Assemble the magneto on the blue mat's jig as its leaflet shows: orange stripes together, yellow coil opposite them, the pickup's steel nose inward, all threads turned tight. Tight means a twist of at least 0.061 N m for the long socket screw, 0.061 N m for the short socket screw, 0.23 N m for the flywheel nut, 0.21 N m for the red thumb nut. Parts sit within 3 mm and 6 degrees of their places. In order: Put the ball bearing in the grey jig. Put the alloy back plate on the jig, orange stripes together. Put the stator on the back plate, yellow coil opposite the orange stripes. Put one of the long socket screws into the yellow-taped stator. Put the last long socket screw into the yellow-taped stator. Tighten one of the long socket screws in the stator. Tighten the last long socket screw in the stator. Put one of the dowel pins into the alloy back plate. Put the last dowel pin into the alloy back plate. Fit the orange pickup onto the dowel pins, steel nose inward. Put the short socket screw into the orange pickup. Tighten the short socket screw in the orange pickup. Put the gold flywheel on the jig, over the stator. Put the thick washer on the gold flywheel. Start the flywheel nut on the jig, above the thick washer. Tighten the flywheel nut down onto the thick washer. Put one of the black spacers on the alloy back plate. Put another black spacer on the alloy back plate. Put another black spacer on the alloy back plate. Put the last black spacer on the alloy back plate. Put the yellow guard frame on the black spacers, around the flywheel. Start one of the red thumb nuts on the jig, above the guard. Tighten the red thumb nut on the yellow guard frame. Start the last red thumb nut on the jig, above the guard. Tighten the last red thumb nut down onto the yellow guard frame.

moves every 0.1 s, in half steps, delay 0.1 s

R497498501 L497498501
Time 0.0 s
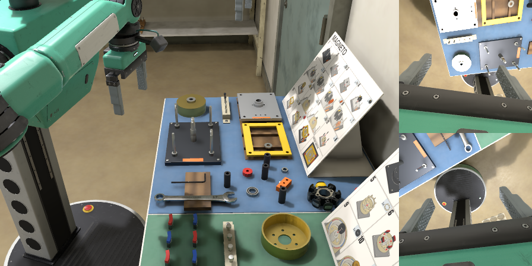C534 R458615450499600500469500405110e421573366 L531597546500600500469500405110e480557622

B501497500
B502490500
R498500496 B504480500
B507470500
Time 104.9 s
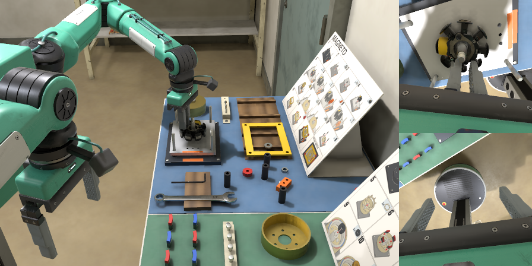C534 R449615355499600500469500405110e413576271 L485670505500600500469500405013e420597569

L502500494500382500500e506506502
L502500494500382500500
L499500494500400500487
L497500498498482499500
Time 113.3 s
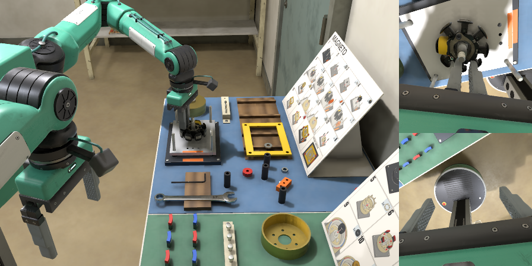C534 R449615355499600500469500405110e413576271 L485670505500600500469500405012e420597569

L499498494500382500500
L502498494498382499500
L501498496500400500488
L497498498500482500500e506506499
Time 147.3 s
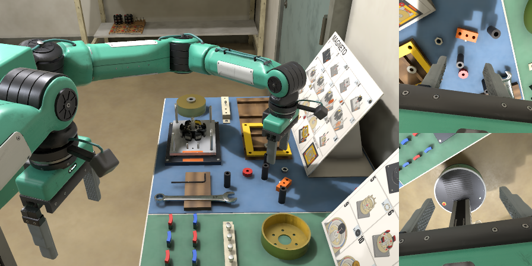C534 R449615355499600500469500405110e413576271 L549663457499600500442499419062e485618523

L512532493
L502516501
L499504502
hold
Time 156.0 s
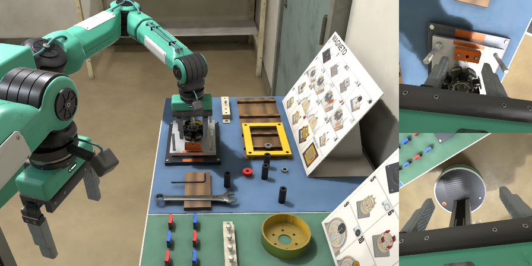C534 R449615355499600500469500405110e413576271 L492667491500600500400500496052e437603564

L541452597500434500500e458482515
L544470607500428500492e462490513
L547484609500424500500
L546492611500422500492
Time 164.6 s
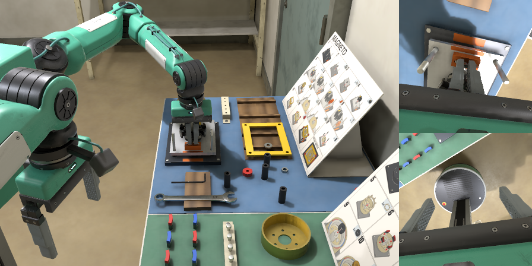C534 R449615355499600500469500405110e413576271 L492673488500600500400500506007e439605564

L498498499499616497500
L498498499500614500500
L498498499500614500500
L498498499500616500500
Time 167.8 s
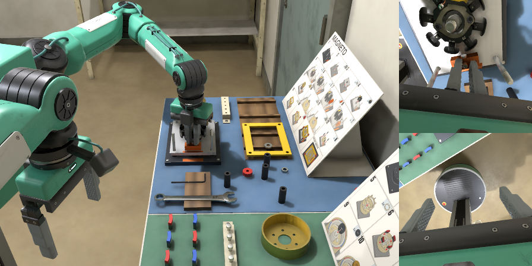C534 R449615355499600500469500405110e413576271 L491673489500600500599500483011e439605564

L498498499500570500500
L498498499500610500500
L498498499500616500500
L497498498500616500500
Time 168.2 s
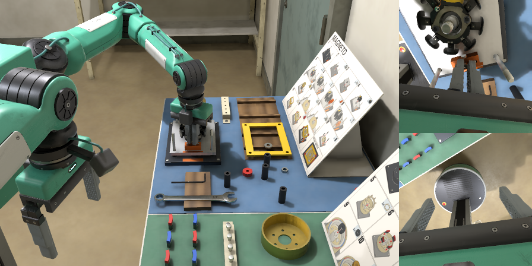C534 R449615355499600500469500405110e413576271 L492673489500600500585500447007e439605564

L497498498500616500500
L497498498500614500500
L497498498500614500500
L498498499500616500500
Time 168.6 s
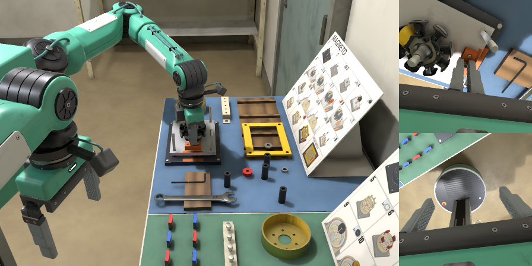C534 R449615355499600500469500405110e413576271 L492673488500600500513500401007e439606564

L497498501500616500500
L497498501501616498500
L497498501501616498500
L497498501500614500500
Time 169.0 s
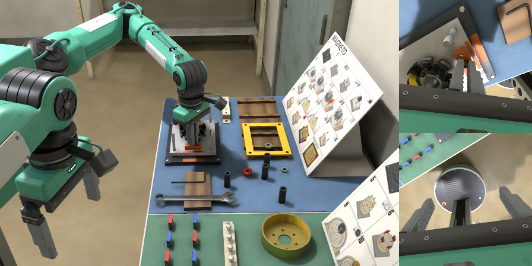C534 R449615355499600500469500405110e413576271 L492673488500600500431500427007e439606564

L497498501500614500500
L497498501501616498500
L497498501501616498500
L499498502500614500500
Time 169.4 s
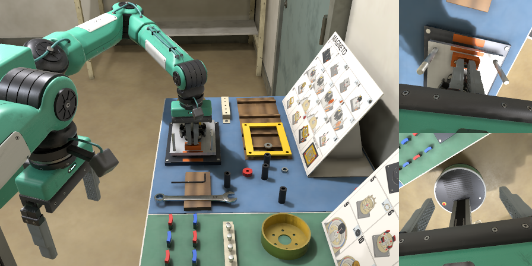C534 R449615355499600500469500405110e413576271 L491673488500600500400500507007e439606564

L499498502500614500500
L500498500501616498500
L498498499501616498500e504498501
L498498499499616497500
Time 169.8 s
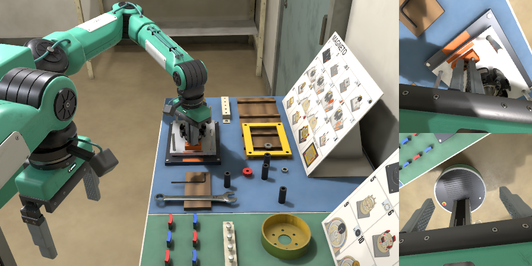C534 R449615355499600500469500405110e413576271 L491673488499600500442499581007e439606564

L498498499498616499500
L498498499500614500500
L498498499501606498500
L498498499500566500500
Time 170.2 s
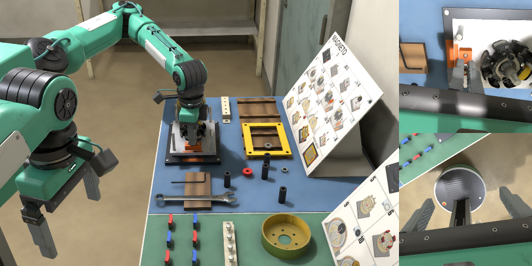C534 R449615355499600500469500405110e413576271 L491673489500600500535500594007e439605564

L498498499500524500500
hold
hold
L498498499498450499510
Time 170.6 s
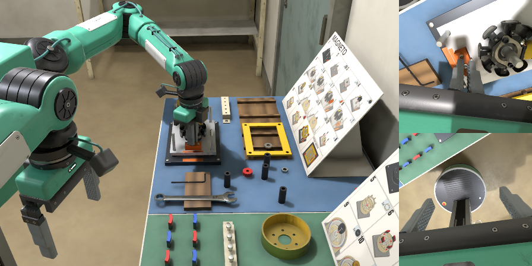C534 R449615355499600500469500405110e413576271 L491673489500600500553500585007e439605564

L499498497500402500506
L498498499500386500500
L498498499500384500500
L496498499500384500500
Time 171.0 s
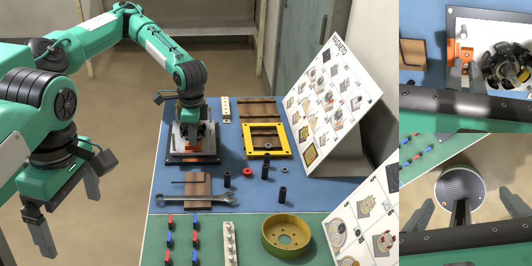C534 R449615355499600500469500405110e413576271 L492673488500600500497500600013e439605564

L497498498500384500500
L498498499500384500500
L498498499500386500500
L497498501502386501500
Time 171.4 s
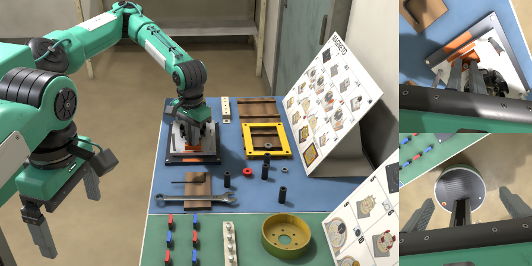C534 R449615355499600500469500405110e413576271 L492673488500600500421500561013e439605564

L497498501499384502500
L498498499500384500500
L498498499500384500500
L497498498500386500500
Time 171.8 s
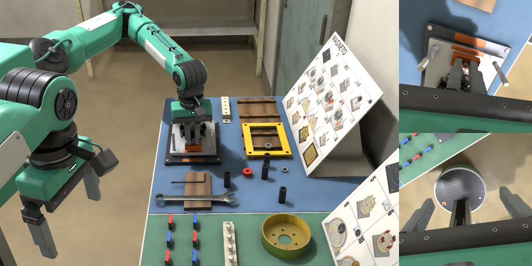C534 R449615355499600500469500405110e413576271 L492673489500600500403500478013e439605564

L498498499499386502500
L498498499499384502500
L498498499500384500500
L497496498500384500500
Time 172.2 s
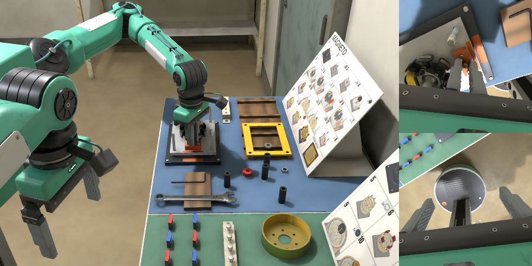C534 R449615355499600500469500405110e413576271 L492673488500600500465500406013e439606564

L497496498500384500500
L497498501500386500500
L497500501500386500500
L498498499500384500500
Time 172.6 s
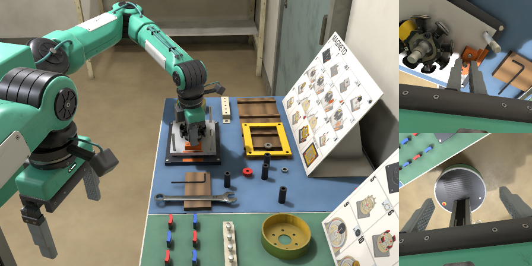C534 R449615355499600500469500405110e413576271 L491673488500600500540500409013e439606564

L498498499500384500500
L498498499500384500500
L498498499500400500487
L498498499500484500500
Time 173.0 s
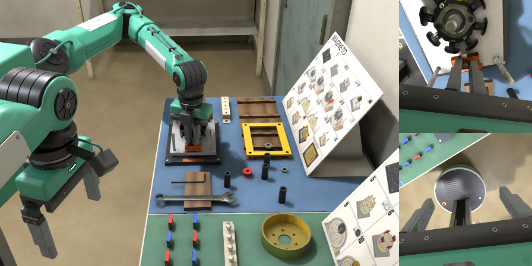C534 R449615355499600500469500405110e413576271 L492673488500600500599500483013e439606564

L497498501498570499500
L497498501498608499500
L497498501501616498500
L498498499501616498500
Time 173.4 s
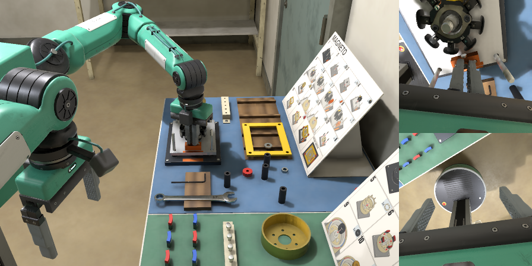C534 R449615355499600500469500405110e413576271 L492673488500600499579500438007e439605564

L498498499501616498500
L498498499500616500500
L498498499500616500500
L498498499501614498500
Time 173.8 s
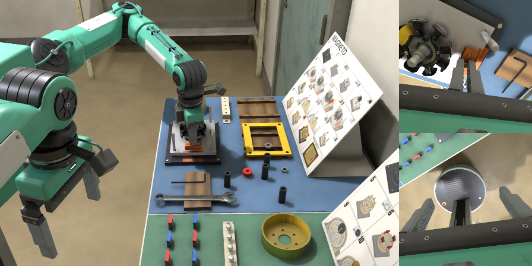C534 R449615355499600500469500405110e413576271 L491673488500600500513500401007e439606564

L498498499501614498500
L498498499501616498500
L498498499501616498500
L497498498500616500500
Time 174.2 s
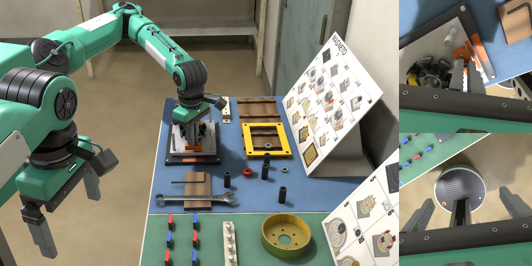C534 R449615355499600500469500405110e413576271 L492673489500600500424500435007e439606564

L497498498500616500500
L497498498498616499500
L497498498498614499500
L497498498501614498500
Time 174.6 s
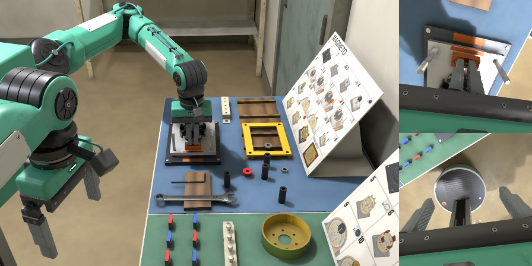C534 R449615355499600500469500405110e413576271 L492673489500600500402500518007e439606564

L497496498501616498500
Re500502500 L497496498500616500500e504496498
L497496498500616500500
L498496499500620500500
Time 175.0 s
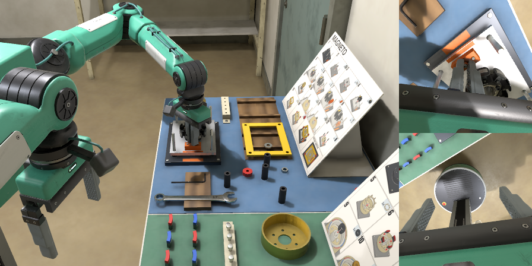C534 R449615355499600500469500405110e413576271 L492673488500600500449500586007e439605564

L498496499500618500500
L498496499498616499500
L498496499498598499510
L497496501501516498506
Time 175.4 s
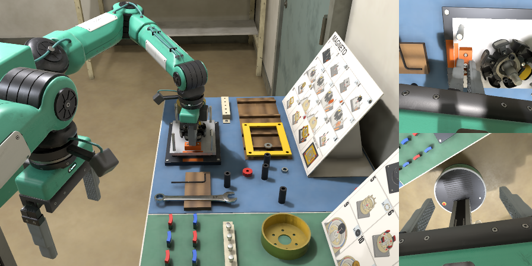C534 R449615355499600500469500405110e413576271 L492673488500600500535500594007e439605564

L497496501500430500500
L498498499500392500500
L498500499500386500500
L497500498500384500500
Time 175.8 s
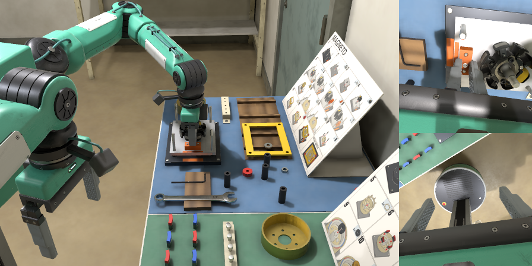C534 R449615355499600500469500405110e413576271 L492673488500600500497500600013e439605564

L497498498500384500500
L498496499500384500500
L498496499500384500500
L497498501500386500500
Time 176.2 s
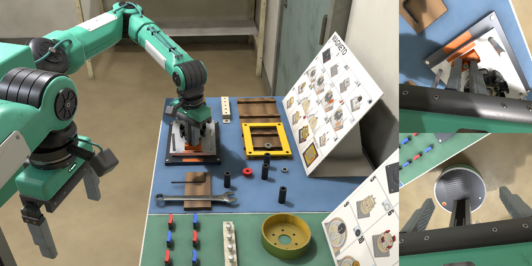C534 R449615355499600500469500405110e413576271 L492673488500600500415500552013e439605564

L497498501499386502500
L498498499499384502500
L498498499500384500500
L497498498500384500500
